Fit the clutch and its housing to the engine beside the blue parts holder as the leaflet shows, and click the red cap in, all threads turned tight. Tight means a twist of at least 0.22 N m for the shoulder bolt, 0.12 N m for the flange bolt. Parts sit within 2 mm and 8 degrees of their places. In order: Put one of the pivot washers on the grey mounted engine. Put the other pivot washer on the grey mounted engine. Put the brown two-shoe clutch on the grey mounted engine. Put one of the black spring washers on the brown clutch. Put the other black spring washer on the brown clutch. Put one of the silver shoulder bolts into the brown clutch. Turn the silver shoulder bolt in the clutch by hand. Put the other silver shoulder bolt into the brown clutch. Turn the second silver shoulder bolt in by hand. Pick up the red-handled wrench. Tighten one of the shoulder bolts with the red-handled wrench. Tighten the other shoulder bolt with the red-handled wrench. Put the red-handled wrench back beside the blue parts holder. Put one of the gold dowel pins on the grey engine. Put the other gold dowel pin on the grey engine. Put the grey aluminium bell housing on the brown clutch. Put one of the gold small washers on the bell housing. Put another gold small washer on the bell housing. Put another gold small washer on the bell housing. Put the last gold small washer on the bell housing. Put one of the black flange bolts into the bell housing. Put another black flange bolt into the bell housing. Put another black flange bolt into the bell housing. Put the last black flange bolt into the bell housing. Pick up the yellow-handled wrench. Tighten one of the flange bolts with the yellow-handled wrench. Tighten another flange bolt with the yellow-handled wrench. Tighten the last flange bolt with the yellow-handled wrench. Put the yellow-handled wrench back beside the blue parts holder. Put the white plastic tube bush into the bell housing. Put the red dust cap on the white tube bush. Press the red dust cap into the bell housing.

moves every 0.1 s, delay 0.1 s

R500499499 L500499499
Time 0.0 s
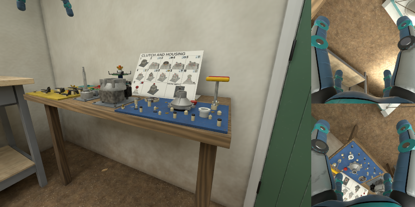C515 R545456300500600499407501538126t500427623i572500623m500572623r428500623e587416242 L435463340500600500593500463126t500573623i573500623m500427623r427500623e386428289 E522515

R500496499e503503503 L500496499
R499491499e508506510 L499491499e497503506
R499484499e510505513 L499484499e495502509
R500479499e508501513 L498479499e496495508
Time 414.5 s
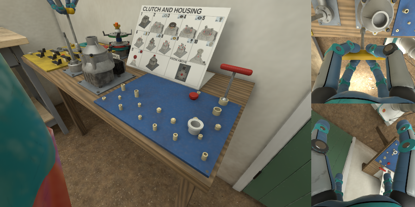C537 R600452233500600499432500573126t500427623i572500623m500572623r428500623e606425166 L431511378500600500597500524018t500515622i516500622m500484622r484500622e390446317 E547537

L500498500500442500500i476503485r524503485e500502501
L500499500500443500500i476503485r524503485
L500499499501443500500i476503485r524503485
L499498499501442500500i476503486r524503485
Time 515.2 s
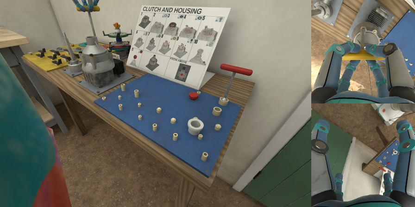C537 R600452233500600499432500573126t500427623i572500623m500572623r428500623e606425166 L443511393500600499571500571019t500515622i516500622m500483622r484500622e403452332 E547537

L499498500500443500500t499483490i482507490m493521488r524506485
L500499500500442499500t499483490i482507490m493521488r524506485
L500499499501442499500t499483490i482507490m493521488r524506485
L499498499501443500500t498483490i482507490m493521488r524506485
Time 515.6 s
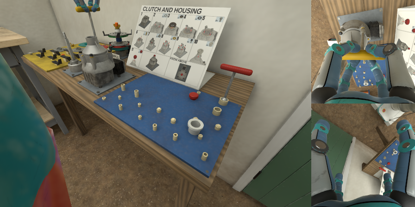C537 R600452233500600499432500573126t500427623i572500623m500572623r428500623e606425166 L443511393501600500493500600019t500515622i516500622m500483622r484500622e403453332 E547537

L499498499500443500500t498483490i482507490m493521488r524506485
L500498499500442499500t498483490i482507490m493521488r524506485
L500499500501442500500t498483490i482507490m493521488r524506485
L499498500501443500500t498483490i482507490m493521488r524506485
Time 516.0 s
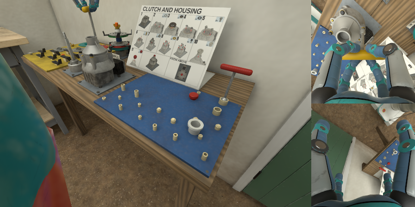C537 R600452233500600499432500573126t500427623i572500623m500572623r428500623e606425166 L443511393501600500421500561019t500515622i516500622m500483622r484500622e402452331 E547537

L499498499500443499500t498483490i482507490m493521488r524506485
L499498499500445499500t498483490i482507490m493521488r524506485
L500499499500454500500t498483490i482507490m493521488r524506485
L500499499501467500500t498483490i482507490m493521488r524506485
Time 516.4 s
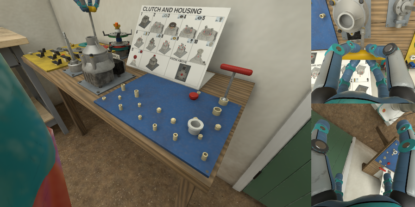C537 R600452233500600499432500573126t500427623i572500623m500572623r428500623e606425166 L442511393500600500401500484019t500515622i516500622m500483622r484500622e402453331 E547537

L500498499501482500500t498483490i482507490m493521488r524506485
Lt498483490i482507490m493521488r524506485
Lt498483490i482507490m493521488r524506485
Lt498483490i482507490m493521488r524506485
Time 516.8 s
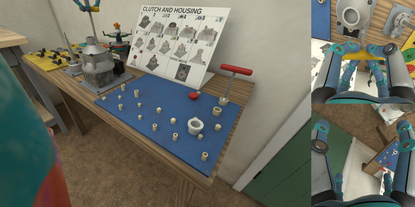C537 R600452233500600499432500573126t500427623i572500623m500572623r428500623e606425166 L442511392500600500407500462019t500515622i516500622m500483622r484500622e402453331 E547537

Lt498483490i482507490m493521488r524506485
Lt498483490i482507490m493521488r524506485
L499500499t498483490i483507490m493521488r524506485
L499501499t498483490i483507490m493521488r524506485
L499502499499499500500t498483490i483507490m493521488r524506485
L500502499t498483490i483507491m493521488r524506485
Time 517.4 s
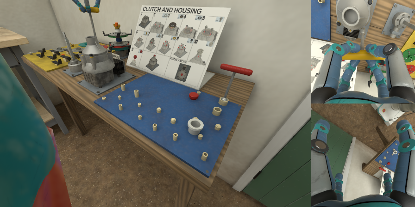C537 R600452233500600499432500573126t500427623i572500623m500572623r428500623e606425166 L442511392500600500407500462019t500515622i516500622m500483622r484500622e402453331 E547537

L500503500500500500500t498483490i483507491m493521488r524506485
Lt498483490i483507491m493521488r524506485
Lt498483490i483507490m493521488r524506485
Lt498483490i483507490m493521488r524506485
Lt498483490i483507491m493521488r524506485
L499500499500502500500t498483490i483507491m493521488r524506485
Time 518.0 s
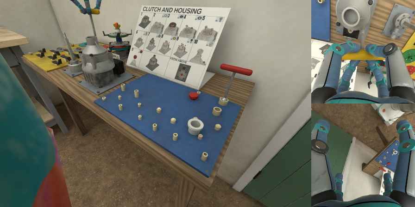C537 R600452233500600499432500573126t500427623i572500623m500572623r428500623e606425166 L442512393500600500408500462019t500515622i516500622m500483622r484500622e402453332 E547537

L499499499500511500500t498483490i483507491m493521488r524506485
L500499500500523500500t498483490i483507491m493521488r524506485
L500499500499537500500t498483490i483507491m493521488r524506485
L500499500499548500500t498483490i483507491m493521488r524506485
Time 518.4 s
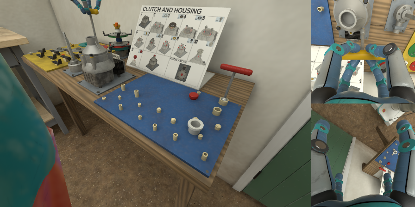C537 R600452233500600499432500573126t500427623i572500623m500572623r428500623e606425166 L443512393500600500401500485019t500515622i516500622m500483622r484500622e402453331 E547537

L500499500499554500500t498483490i483507491m493521488r524506485
L500499500500555500500t498483490i483507491m493521488r524506485
L500499499500555500500t498483490i483507491m493521488r524506485
L500499499500556501500t498483490i483507491m493521488r524506485
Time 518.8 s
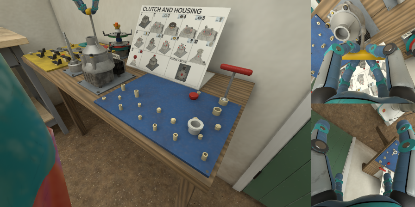C537 R600452233500600499432500573126t500427623i572500623m500572623r428500623e606425166 L443512393500600500419500559019t500515622i516500622m500483622r484500622e403453332 E547537

L500499499499556501500t498483490i483507491m493521488r524506485
L500499500499556500500t498483490i483507491m493521488r524506485
L500499500499555500500t498483490i483507491m493521488r524506485
L499499499500555500500t498483490i483507491m493521488r524506485
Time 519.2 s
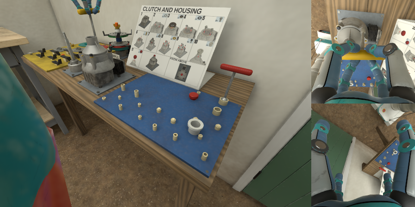C537 R600452233500600499432500573126t500427623i572500623m500572623r428500623e606425166 L443512393500600500489500599019t500515622i516500622m500483622r484500622e403454332 E547537

L499499499500556500500t498483490i483507491m493521488r524506485
L500499499499556501500t498483490i483507491m493521488r524506485
L500499500499555501500t498483490i483507491m493521488r524506485
L500499500499555500500t498483490i483507491m493521488r524506485
